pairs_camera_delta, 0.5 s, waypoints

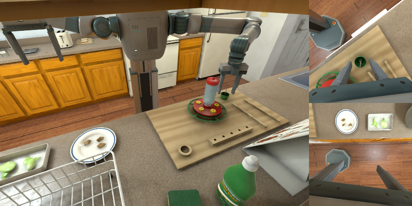R -480 -187 624, 3 80 59, -98 16 -16, 128. L 418 -67 842, 4 81 59, 100 3 -10, 67. Base. Camera 519, -3 -81 -59

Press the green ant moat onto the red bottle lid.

R: position x=-1 y=+0 z=+0 rotation rx=-0.1 ry=+0.0 rz=+0.0 | L: position x=+0 y=+18 z=+14 rotation rx=+0.1 ry=-0.3 rz=-0.1 | base forward=+0 left=+0 turn_left=+0.0
